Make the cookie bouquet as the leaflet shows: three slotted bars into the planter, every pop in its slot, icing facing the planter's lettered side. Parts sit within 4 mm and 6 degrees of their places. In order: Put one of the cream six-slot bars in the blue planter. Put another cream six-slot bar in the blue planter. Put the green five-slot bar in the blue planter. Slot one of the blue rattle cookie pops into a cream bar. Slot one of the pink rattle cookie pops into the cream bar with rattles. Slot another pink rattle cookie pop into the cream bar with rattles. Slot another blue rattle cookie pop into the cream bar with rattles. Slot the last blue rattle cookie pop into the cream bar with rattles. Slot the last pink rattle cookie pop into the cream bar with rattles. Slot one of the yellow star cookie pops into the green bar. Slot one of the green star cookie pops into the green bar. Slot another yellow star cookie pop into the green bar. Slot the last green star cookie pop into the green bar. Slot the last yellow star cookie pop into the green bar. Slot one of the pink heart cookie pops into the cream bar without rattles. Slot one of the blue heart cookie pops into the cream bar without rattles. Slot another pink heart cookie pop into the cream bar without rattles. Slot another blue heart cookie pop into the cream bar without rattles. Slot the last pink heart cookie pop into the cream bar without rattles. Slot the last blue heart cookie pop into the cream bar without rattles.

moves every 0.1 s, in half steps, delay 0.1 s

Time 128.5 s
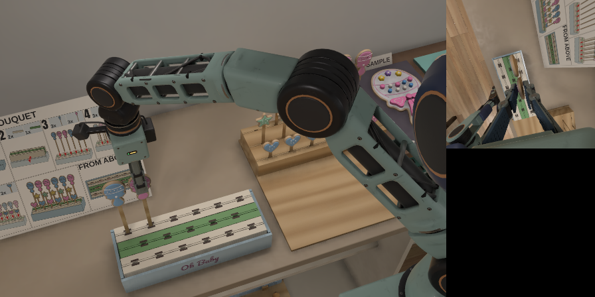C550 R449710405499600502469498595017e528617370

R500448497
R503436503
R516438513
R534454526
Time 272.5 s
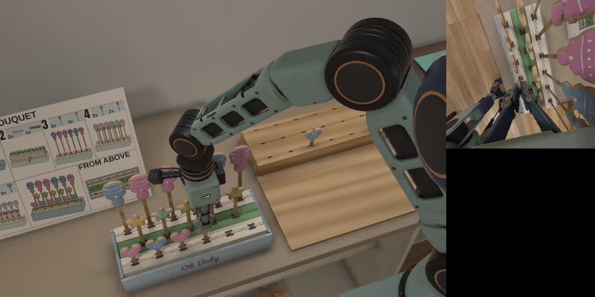C550 R481734396500600500468500595008e542606371

R500510500
R500510500
R500510500
R500510500
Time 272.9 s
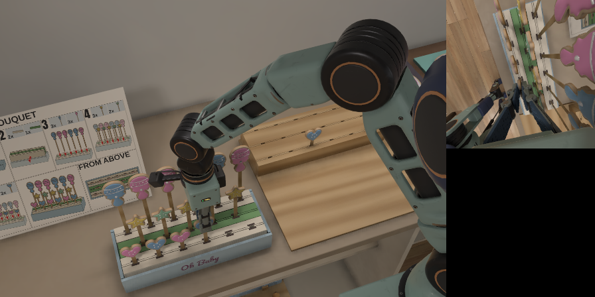C550 R481736396500600500468500595008e541607371

R500510500
R500510500
R500510500
R500510500
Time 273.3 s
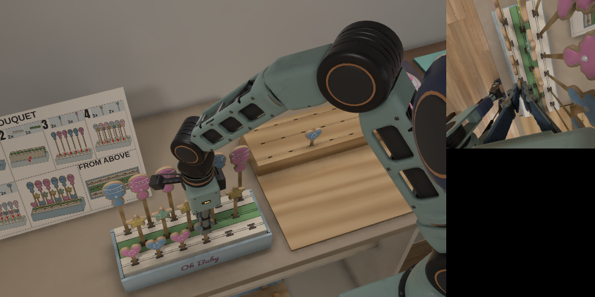C550 R481739396500600500468500595008e540608372

R500510500
R500508500
hold
hold
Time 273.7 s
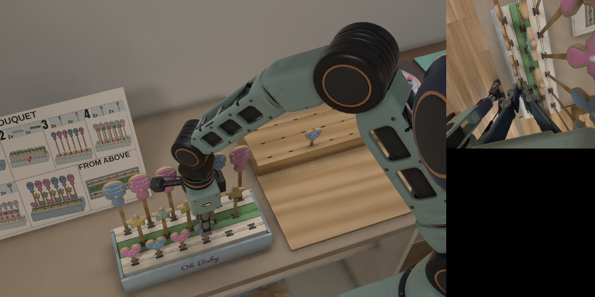C550 R481740396500600500468500595008e539609372

hold
R500500500500500500507
hold
hold
hold
